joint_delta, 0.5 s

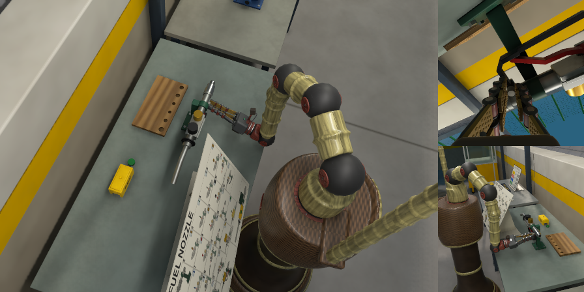R joints 61 73 41 72 128 107 22, 491 -394 130, 96 -17 21, 6 89 46, 14. Torso joints 424. Base. Camera 376 526 1556, 2 -46 -89, -97 -23 9

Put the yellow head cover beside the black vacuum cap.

R503501501499496502498515 B500500500
